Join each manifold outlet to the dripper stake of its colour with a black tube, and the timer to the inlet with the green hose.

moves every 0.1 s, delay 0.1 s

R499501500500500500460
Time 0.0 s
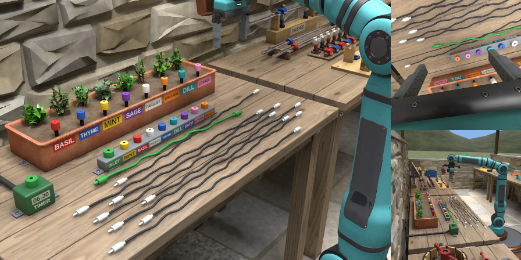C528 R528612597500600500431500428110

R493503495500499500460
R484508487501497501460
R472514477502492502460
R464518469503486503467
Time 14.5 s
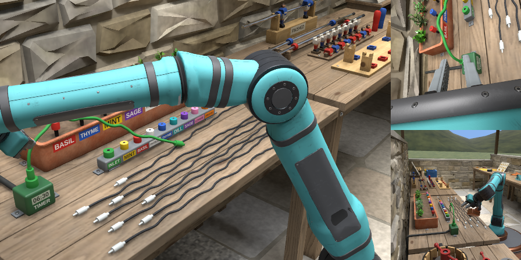C528 R412628481511562577570550449026

R523490527498517518500
R524493528498517518500
R524495528498517517500
R525495528498517517500
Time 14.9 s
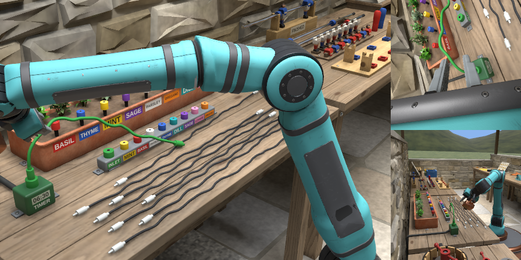C528 R420625489513567573546561436026

R524497528497518517500
R524498528498518517500
R524499528498518516500
R524500528498518515500
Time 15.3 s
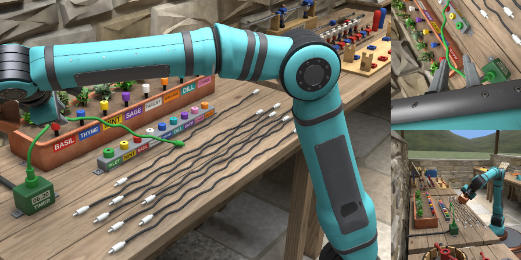C528 R428624499514572568518566427026

R525501528498519515500
R524501528498519515500
R524501528498519515500
R524501528498519515500
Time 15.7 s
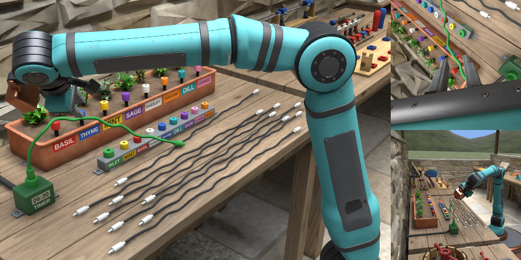C528 R437624508515576564490565425026

R524500528498520515500
R524500528499520514500
R524500528499520514500
R524501528499520513500
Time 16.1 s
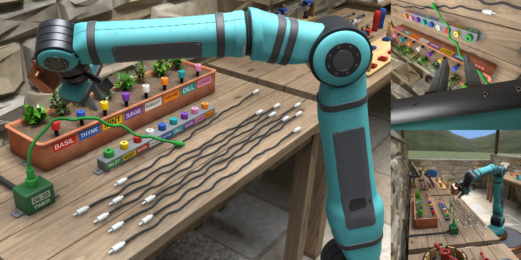C528 R445624517516580558462560429026

R524501528499521513500
R524501528499521513500
R524501528499521512500
R524500529499521512500
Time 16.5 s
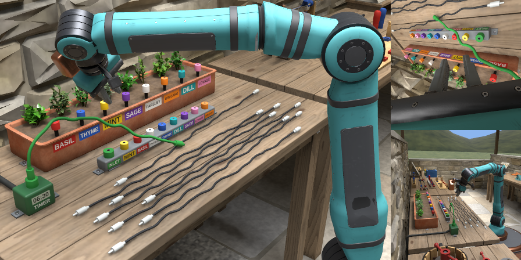C528 R453624526517583553437551441026

R523501528499521512500
R523501528499521512500
R524502528499522511500
R524503528499522510500
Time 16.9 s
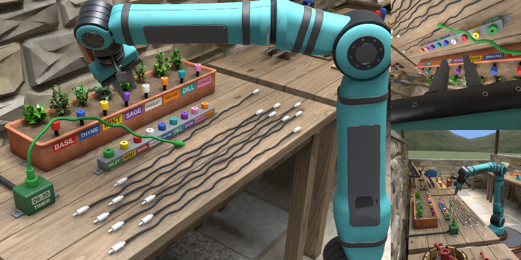C528 R461624535518586548418540459026

R523505529499522510500
R523506528499522510500
R523509528499522510500
R522511527500523509500
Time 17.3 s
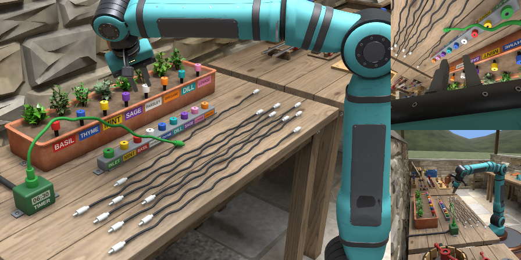C528 R469626545519589542406528482026

R522513526500523509500
R521515525500523508500
R520518524499523508500
R519521524500523507500
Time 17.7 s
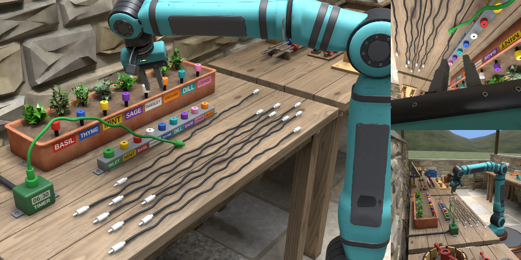C528 R477630553520591536402518509026

R517524522500523507500
R516526520500523507500
R514529518500523507500
R513531517500524507500
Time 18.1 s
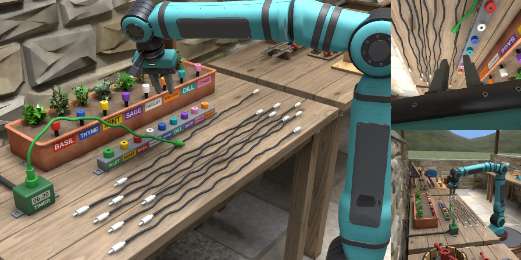C528 R483638560521593530407510535026

R511532515500524506500
R510533514500524505500
R509535513500524505500
R509537512500523505500
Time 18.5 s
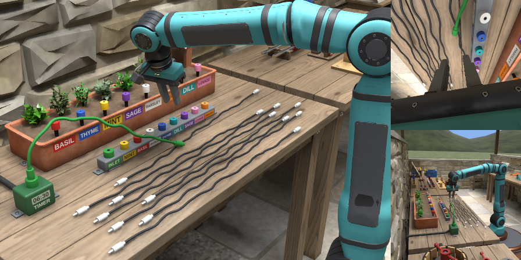C528 R487649565522595524420503560026

R507542510500521504500
R506546508500517503500
R503545505500511502500
R501537502
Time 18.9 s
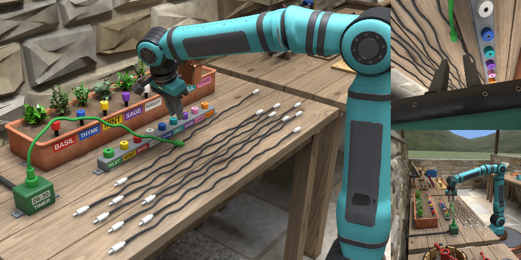C528 R489663568522596518437500578026

R500523501
hold
hold
hold
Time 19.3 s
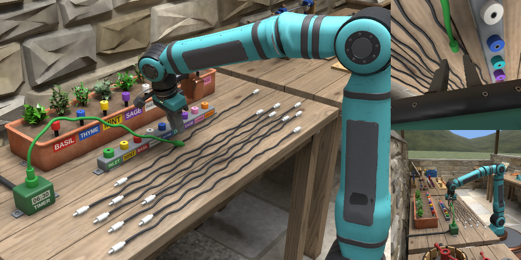C528 R489670568522596518439499579026

R499508500499501499500
R499516500
R499523500499502499500
R499523501500502499500
